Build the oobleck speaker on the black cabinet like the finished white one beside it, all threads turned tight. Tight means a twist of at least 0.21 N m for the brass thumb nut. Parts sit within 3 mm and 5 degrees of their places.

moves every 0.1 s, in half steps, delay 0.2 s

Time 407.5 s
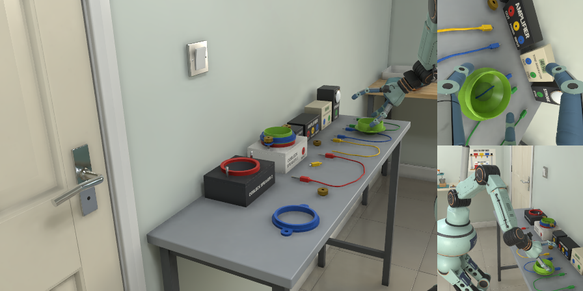C520 R638622668428564526500462593128t500427648i562536648m439535647e667521592

hold
R500500500
hold
Rt500505500m505497500
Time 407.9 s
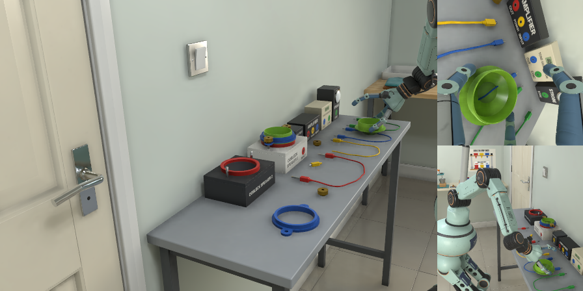C520 R638625668428564527500462593130t500427647i563536647m437536647e667523593

Rt500510502m510494502
Rt500510502m510494502
Rt500509501m509495501
Rt500506500m506497500
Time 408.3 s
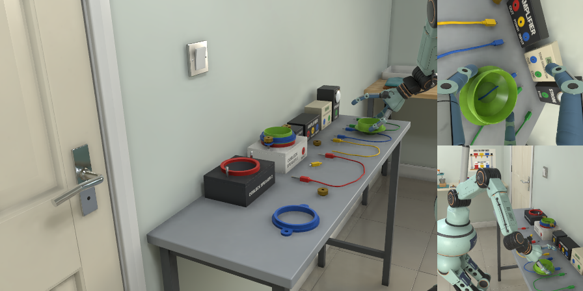C520 R638625668428564527500462593120t500434648i564537647m444532648e667523593

Rt500504500m505497500
Rt500505499m505497499
Rt500505500m505496500
Rt500506500
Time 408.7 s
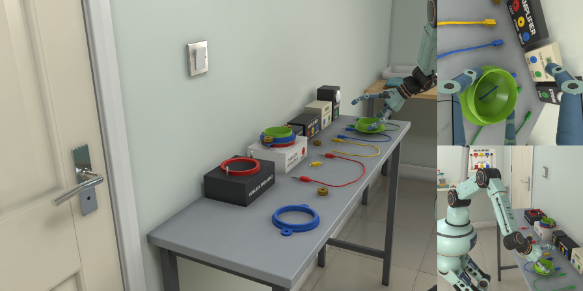C520 R638625668428564527500462593114t500439648i564537647m449530648e667523592

Rt500508500m504496500
Rt500509500
Rt500510500
hold
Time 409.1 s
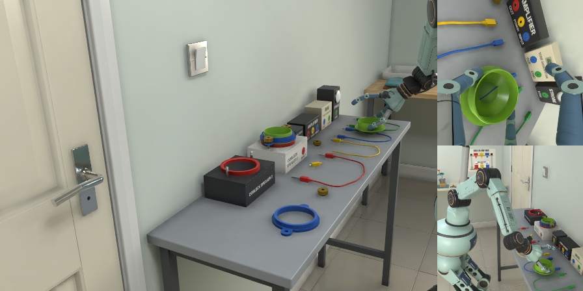C520 R638625668428564527500462593112t500442648i564537647m449532647e667523593

R499496498
R496482495
R489466491500498500500
R472460476500494500500
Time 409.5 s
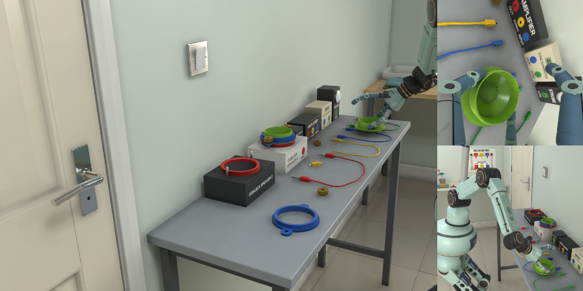C520 R638623668428564527500462593112t500444648i564537647m448533647e667521592

R454462458500492500500
R436462444500488500500
R426462434500486500500
R423464431500486500500
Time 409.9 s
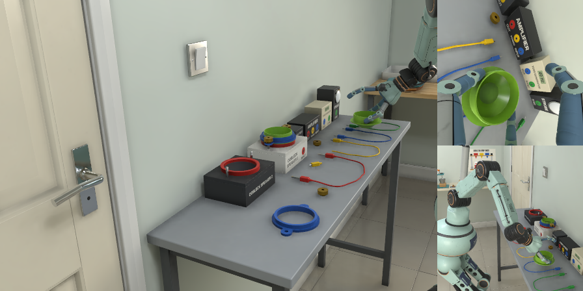C520 R628615659427564523495462592112t500444648i564537647m448533647e661512586

R422464430500486500500
R422462430500486500500
R423462431498486501500
R420462431498484501500
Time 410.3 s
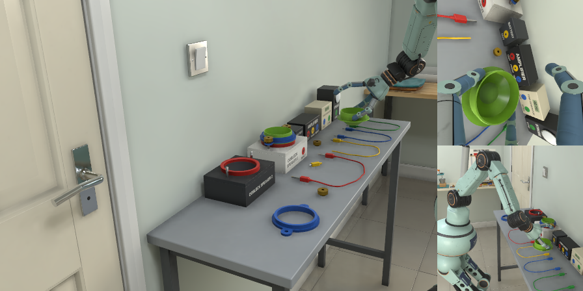C520 R611607644425565516486461591112t500444648i564537647m448533647e653501576

R422464433498486501500
R423466431500486500500
R422468430500486500500
R422470430498486501500
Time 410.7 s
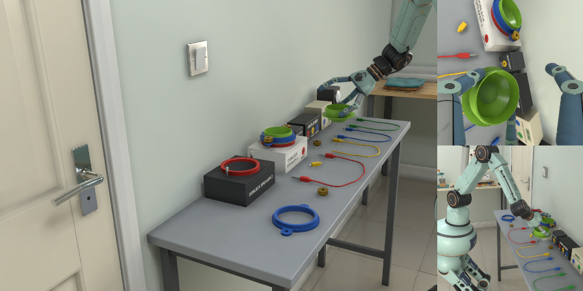C520 R594599628424565508476461589112t500444648i564537647m448533647e646494566

R420474431498484501500
R419478430500484500500
R419480427500486500500
R419484427498486501500
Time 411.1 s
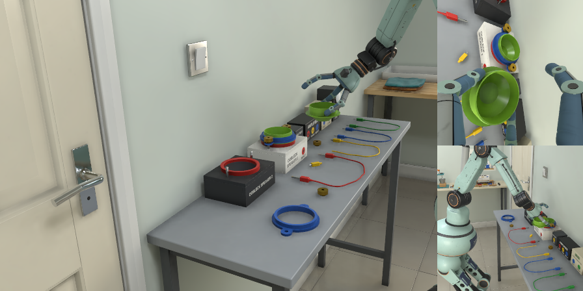C520 R576593613424565499467462586112t500444648i564537647m448533647e640489556

R419488427498484501500
R419490430500484500500
R417494427500486500500
R417498427498486501500
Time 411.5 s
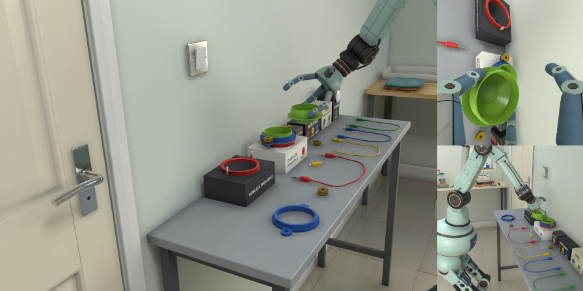C520 R558590596424565491457462582112t500444648i564537647m448533647e635487550

R418502428498486501500
R418504428500486500500
R419504427501486502500
R418504425500484503500
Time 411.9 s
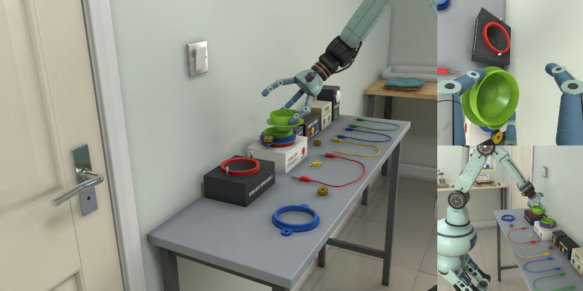C520 R540591580426565483449462577112t500444648i564537647m448533647e628488547

R417506427498484501500
R417504427500486500500
R419506430500486500500
R423512431498486501500
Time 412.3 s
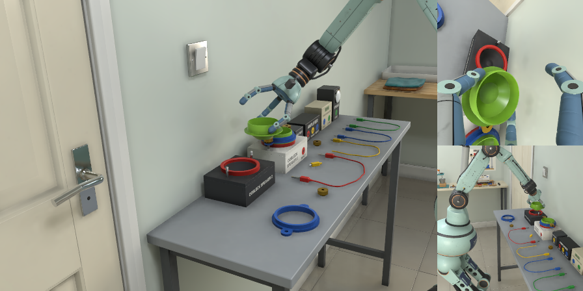C520 R521592564428565475441462571112t500444648i564537647m448533647e619491545

R430524439498488501500
R456536461
R481540484501498502500
R497526497501498502500
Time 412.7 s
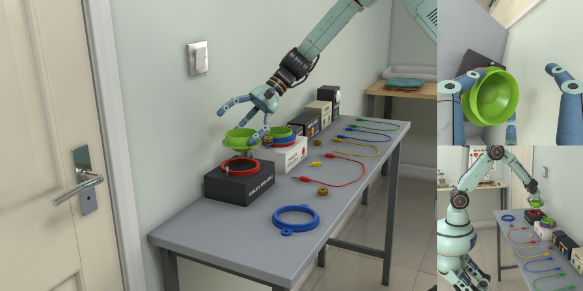C520 R507597551430564468435462566112t500444648i564537647m448533647e608497544

hold
hold
hold
hold
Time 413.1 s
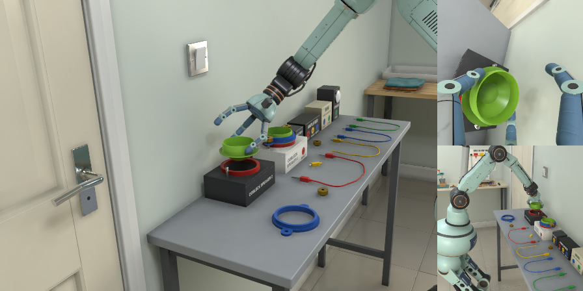C520 R507600550430564468435461565112t500444648i564537647m448533647e607499544

hold
R502518499
R500536497
R500540497
R500538497
R500528500
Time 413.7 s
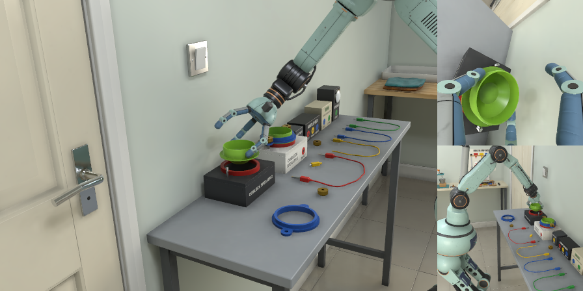C520 R507605550430564468435461565112t500444648i564537647m448533647e604502546

R500522500
R500512500
hold
hold
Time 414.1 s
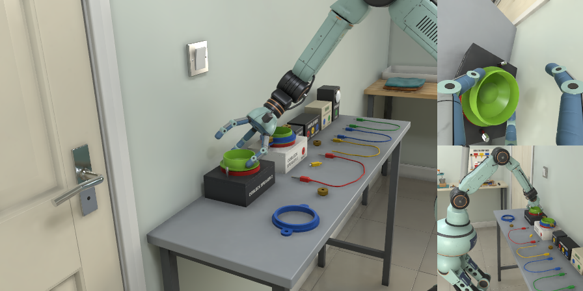C520 R507611550430564468435461565112t500444648i564537647m448533647e602504547

Rt500505500m504495501
R500502500t500502500m501498500
Rt500499500i501501500m499500500
R500498500t500496500i503502500m497501500
R503478497500500497500t500495500m496501500
R507460489502500496500i499499500m497501500
R519452470507498489500t500494500i495497500m495502500
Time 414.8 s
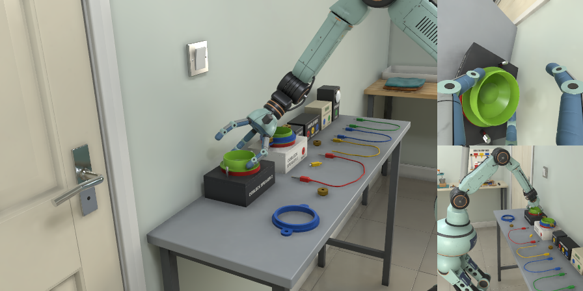C520 R507610550431564468435462565117t500442648i566538647m446535647e603503546

R532454452512496477500t500494500i494497500m496501500
R545462433517494467500t500493500m496500500
R555474422519494463500t500494499i499499500
R558490417520494462500m498499500
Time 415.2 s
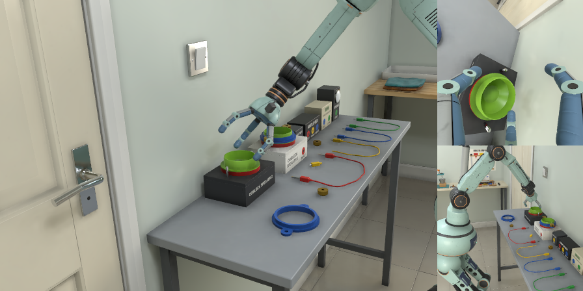C520 R512601542440574471429466562121t500435648i562536647m441537647e611493537

R558508417522494461500t500497499
R555530422520494462500
R548550430519494463500
R545562433517496467500
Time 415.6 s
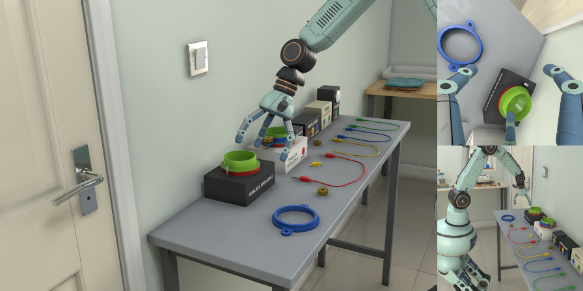C520 R526601525464592482419478554125t500430647i561535647m439536647e614488527

R543568437515496469500
R543570440514496470500
R537566445514496473500
R526554462510496481500
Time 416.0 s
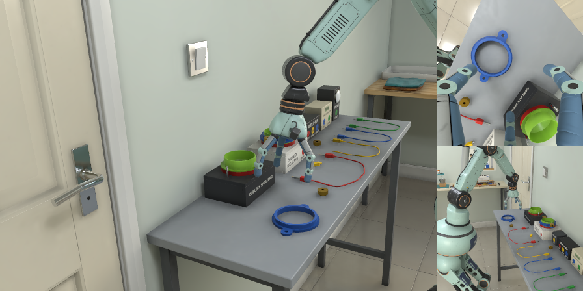C520 R536615511488599494413493549125t500430647i561535647m439536647e605493520

R514540480505498490500
R508522491
hold
R500500500500500500500
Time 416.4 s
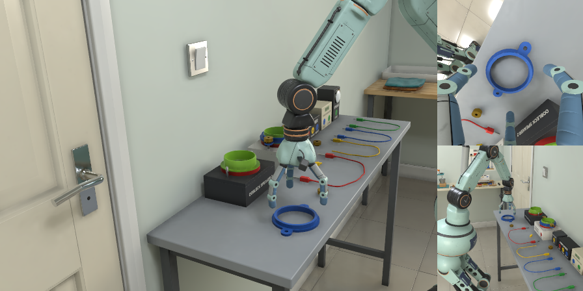C520 R541625504500600500412500547125t500430647i561535647m439536647e598498516

hold
R498502501
R498516501
R498530501500498500500
R498536501
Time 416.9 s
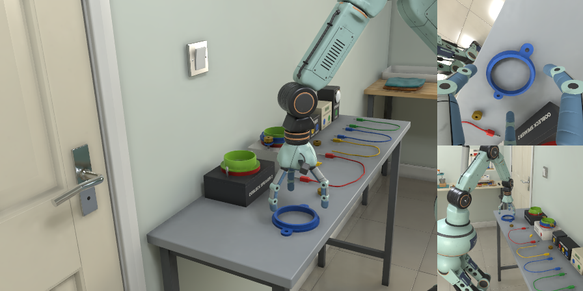C520 R541626503500600500412500547125t500430647i561535647m439536647e597499515

R498536501
R497532500
R500528500
R500516500
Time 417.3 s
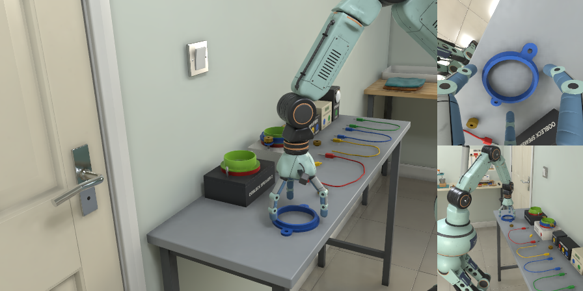C520 R541634504500600500411500546125t500430647i561535647m439536647e593503515

hold
hold
Rt500507500i496498500m504497500
R500500500t500513500i490495500m509494500
Ri490495500m509495500
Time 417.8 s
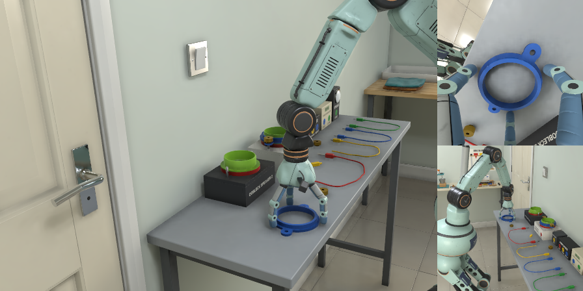C520 R541637504500600500411500546125t500430647i561535647m439536647e592504515

Ri491495500m509495500
Rt500504500i497498500m503498500
Rt500491500i501500500m504498500
Rt500499500i493495500m507496500
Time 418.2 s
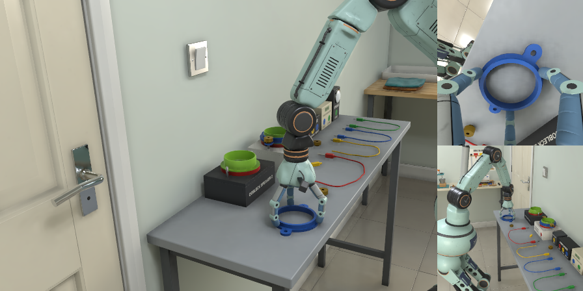C520 R541637504500600500411500546105t500441647i553531647m447530647e592504515

Rt500511501i478487499m521488499
Rt500526499i465480494m534481494
Rt500527498i463480492m536480492
Rm535481493
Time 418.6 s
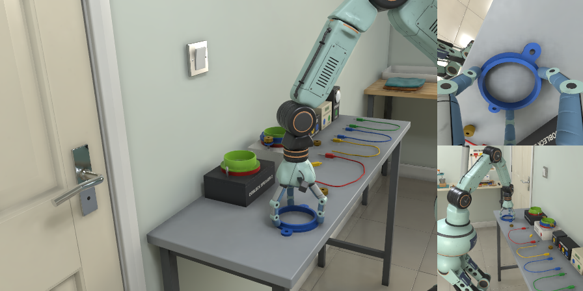C520 R541637504500600500411500546102t500439647i551528647m450528647e592504515

Rm535482493
Rt500525498i465481493
Rt500523499i467481494m533484494
Rt500521499i469483495m531485495
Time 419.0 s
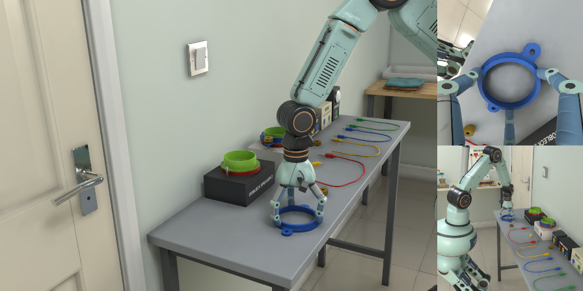C520 R541637504500600500411500546100t500440647i550528647m450527647e592504515

R500498500t500519499i472484496m528487496
R497482503i473485496m527487496
R494464508t500518500i474485497m526488497
R487450522t500517500
R479440537500502500500i475486497
R468432548m525489497
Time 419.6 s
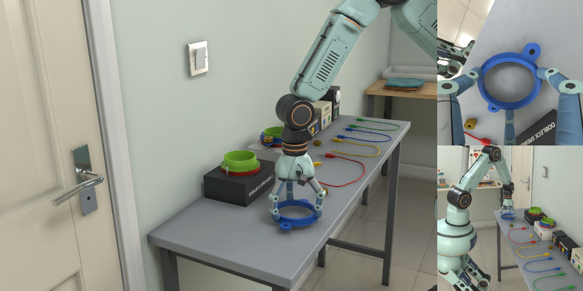C520 R539630506500600500411500546101t500439647i551528647m451527647e595501517

R461426556500504500500
R461424559i474486497
R460426561500502500500
R455436567500504500500
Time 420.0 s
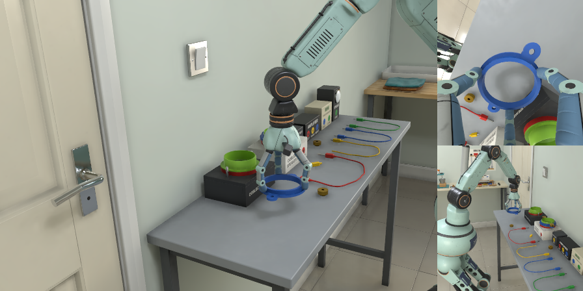C520 R532614518500600500412500548101t500439647i551528647m451527647e600497521

R450448574
R447468582502504499500
R445488584500506500500
R444502582
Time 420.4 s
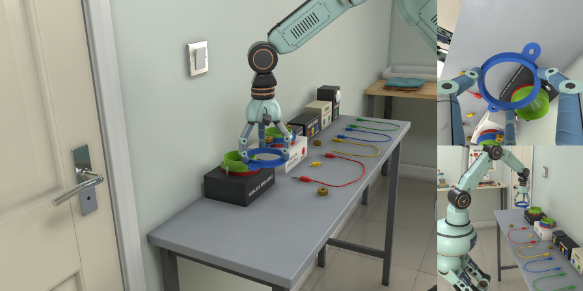C520 R521603534500600500414500551101t500439647i551528647m451527647e598500527

R448508578501504502500
R463512558
R474512538
R489508518
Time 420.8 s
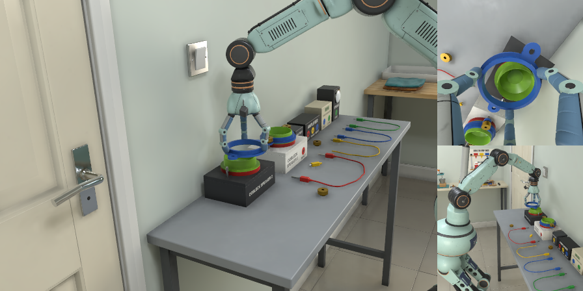C520 R511604550500600499415501553101t500439647i551528647m451527647e590510534

R497502505
hold
hold
R498512501500502500500
R497524505
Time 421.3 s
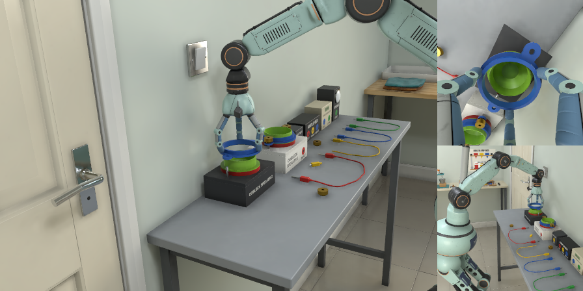C520 R509605552500600500415500553101t500439647i551528647m451527647e589512535

R498530504m526490497
R498528501
R500524500
R500522500
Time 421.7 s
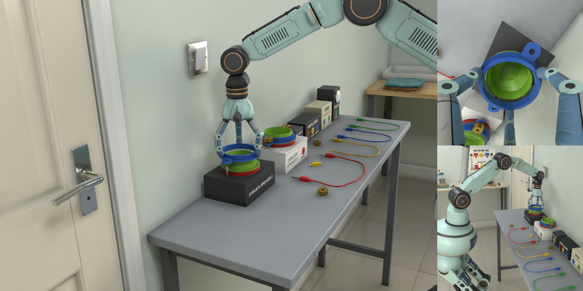C520 R509610553500600500416500554101t500439647i551528647m451527647e587515535

R500520500
R500518500
hold
hold
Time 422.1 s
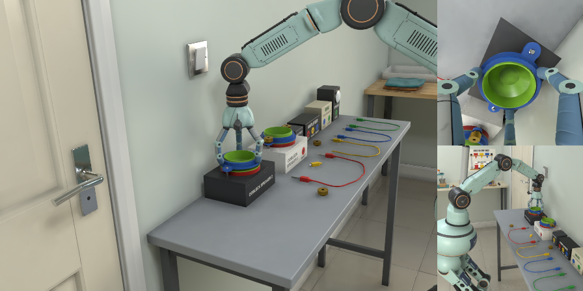C520 R509615553500600500416500554101t500439647i551528647m451528647e586517536

hold
R500504500t500513501i480489499m520492499
Rt500504500i493496500m507497500
Rt500499500i501501500m499501500
R500500500t500497500i502502500m497502500
R500488500t500495500i504502500m496503500
R500472500t500492499i508505500m490506500
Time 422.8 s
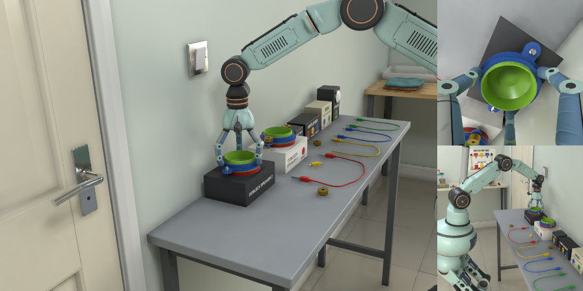C520 R509616553500600500416500554104t500438647i553529647m450528647e586517536

R500464500t500495500i506504500m492505500
R500468500t500498500m495503500
R500482500i500501500
hold
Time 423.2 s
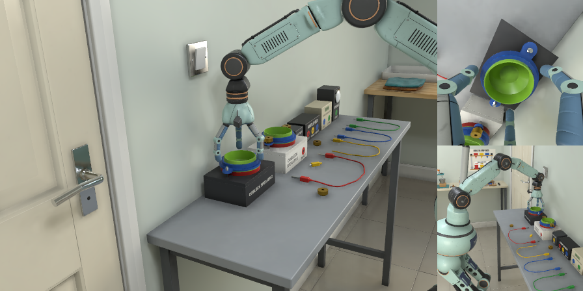C520 R509610553500600500416500554120t500431647i559533647m441534647e588514535

hold
hold
R522494495500494500500t500507500i496498500m505498500
R548486488500488500500t500512500i491495500m510495500
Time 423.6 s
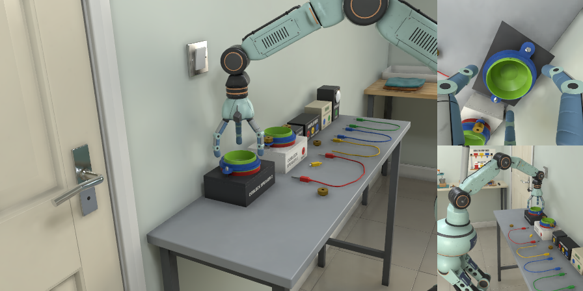C520 R509608553500600500416500554120t500432647i559534647m441534647e588514535

R574476482500482500500t500511500i491495500m510495500
R590476476500476500500t500507500i491495500m510494500
R599486474500474500500t500504500i490495500m510494500
R604498474502474499500t500503500i490495500m510494500
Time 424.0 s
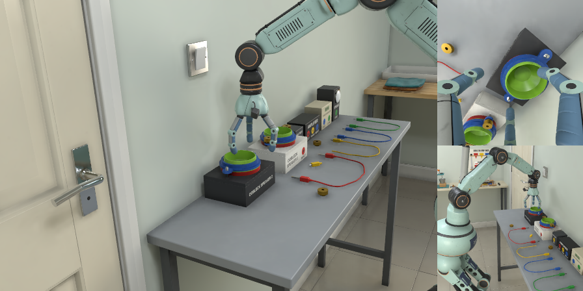C520 R523604549499600500409499542098t500443647i550529647m451529647e599501533

R601516474500474497500t500505500i490494500m510494500
R597534475499474498500t500507500i490494500m510494500
R591552478499476498500t500508500i490494500m510494500
R584562478500478497500t500511500i489494500m511494500
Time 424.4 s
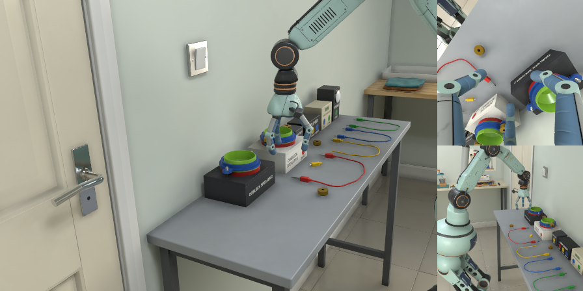C520 R546608544499600500403499523077t500449647i539522647m462522647e612490531

R578566481502480499500t500512500i494497500m505497500
R572564483500482500500t500512500i495497500m505497500
R552556487499488498500t500502499i498498499m502499499
R530542493499492498500t500505498i491494497m509495497
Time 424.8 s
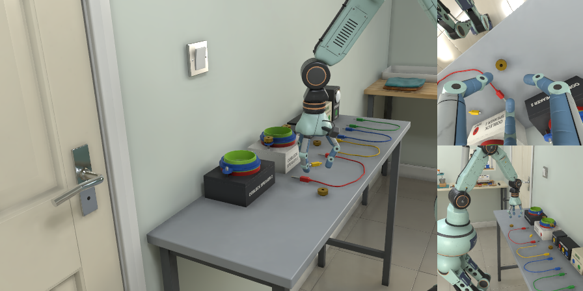C520 R563621539499600500400499508054t500462647i530517647m471517647e615489531

R512524498t500505500i498499500m501499500
Rt500507499i494497498m506496498
R500500500t500512497i488494496m511493496
Rt500501500i502501501m497502501
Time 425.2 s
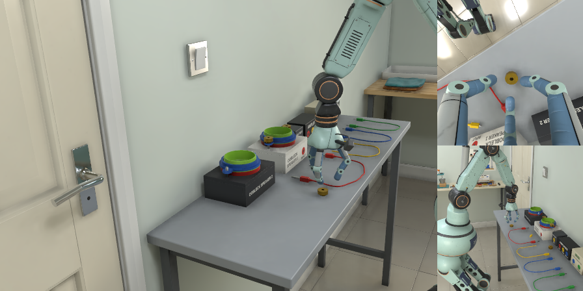C520 R567627538500600500400500504043t500468646i525514646m476514646e612490532

R499502498
R496514498
R496528498t500498501
R496532498
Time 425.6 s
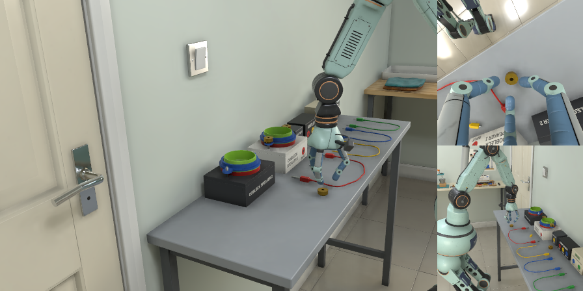C520 R567629538500600500400500504043t500470646i525515646m474515646e611491532

R497532500
R498530501
R500526500
R502514499
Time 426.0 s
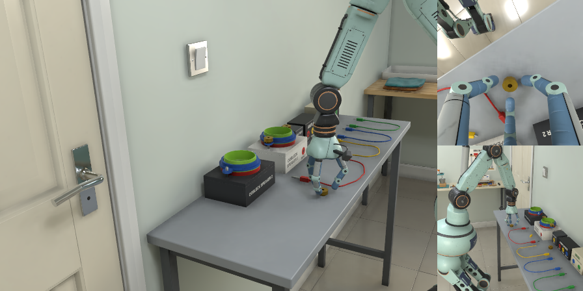C520 R566636538500600500400500504046t500469647i526515647m473516647e605495534

R500504500
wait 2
Rt500506500i495497500m505497500
Rt500512500i489494500m510494500
Rt500512500i489494500m511494500
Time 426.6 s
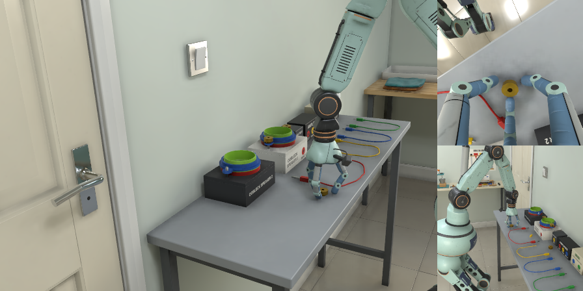C520 R566637538500600500400500504046t500469647i526515647m473516647e604497534

Rt500502499i497498499m503499499
Rt500505497i492495496m508495496
Rt500511494i485491491m514492492
Rt500516493i480489489m519489489
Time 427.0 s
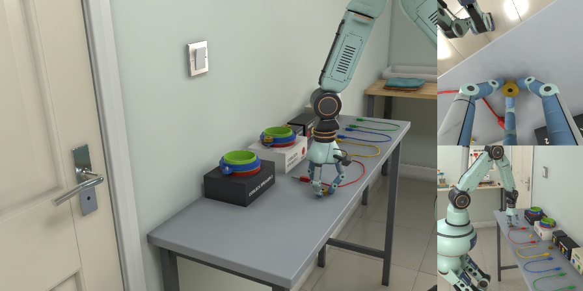C520 R566637538500600500400500504028t500478646i519511647m481511647e604497534

Ri482490490m518490490
hold
Ri483489490
hold
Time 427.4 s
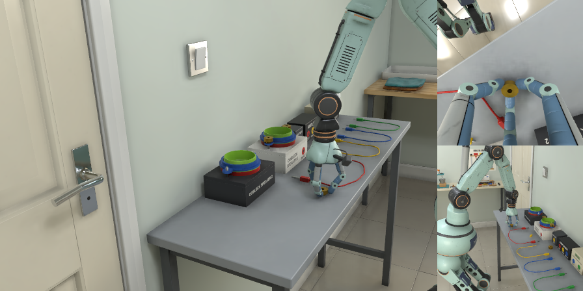C520 R566637538500600500400500504023t500480645i516510645m483510645e604497534

R500496500
R499480498
R496462498
R487452500
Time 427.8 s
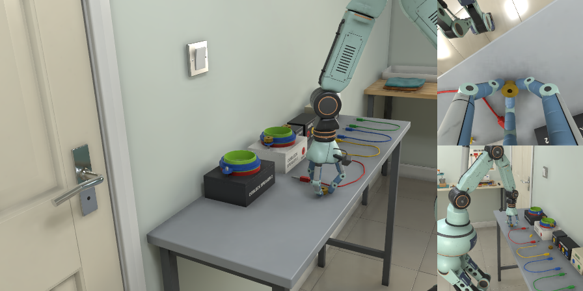C520 R566636538500600500400500504023t500480645i516510645m483510645e605495534

R477448501
R456446501
R438446501
R422446501
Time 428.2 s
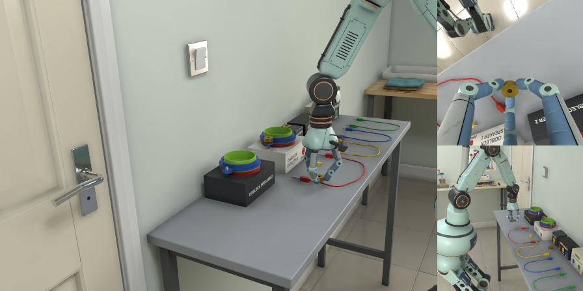C520 R561625538500600500400500504023t500480645i516510645m483510645e611491532

R413450500
R411454500
R408458500
R405464499
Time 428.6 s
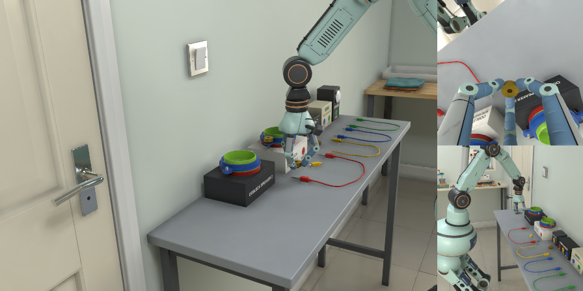C520 R542613538500600500400500504023t500480645i516510645m483510645e607493530

R405470499
R402476499
R401482500
R403486501
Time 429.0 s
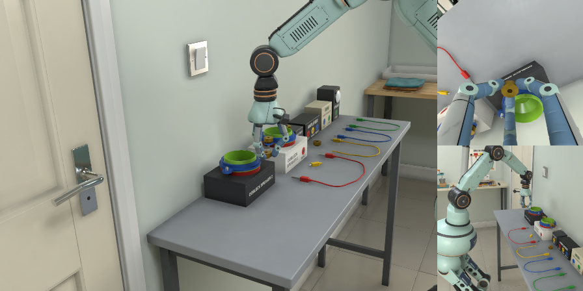C520 R521606538501600500400501505023t500480645i516510645m483510645e596502529

R411488500
R432496500
R455502499
R479502500
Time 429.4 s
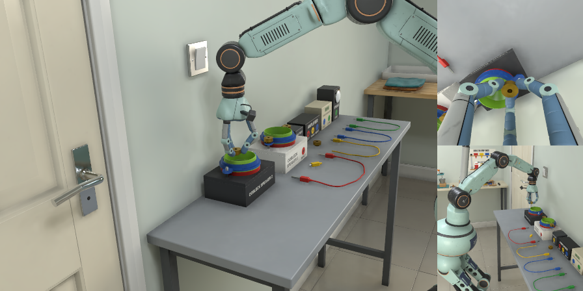C520 R503604538501600500400501505023t500480645i516510645m483510645e585515528

hold
hold
hold
R498512501
